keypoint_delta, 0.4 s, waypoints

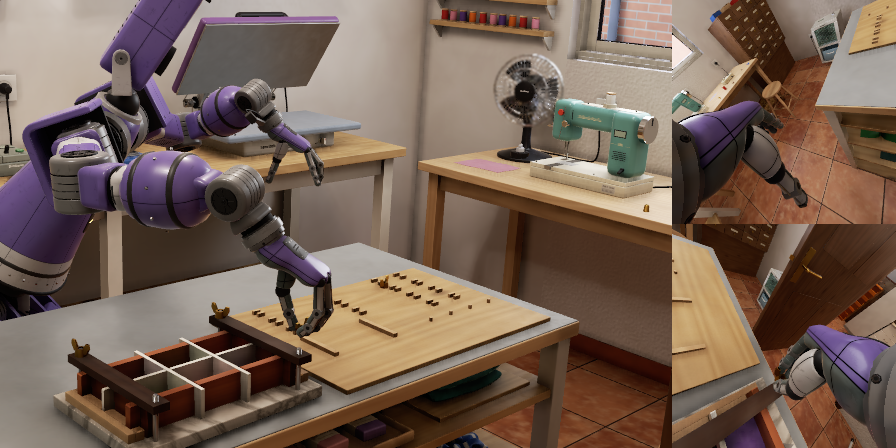R -25 533 1347, 0 100 1, 98 0 -18, 7, tips 15 34 124, 21 56 126, 4 56 125, -12 50 122. L -79 533 2286, 0 100 0, -100 0 -1, 96, tips 15 12 123, 21 -106 124, 4 -106 125, -13 -107 122. Base. Camera 654, 1 27 96, 100 -4 0

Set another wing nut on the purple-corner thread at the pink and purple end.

R497510488508500498493500499t501511497i500492497m500496498r500500500 L500500500 B500500500
